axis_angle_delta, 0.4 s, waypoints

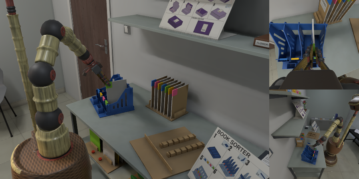R 481 400 216, 53 -10 -84, -6 -99 9, 6. Base. Camera -27 -1064 917, 40 81 -44, 90 -44 -1

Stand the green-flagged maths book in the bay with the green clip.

position: 0.0 -0.1 -0.3; rotation: -0.90 0.38 -0.22 0.1; gripper: 2.1
base: 0.0 0.0 0.0
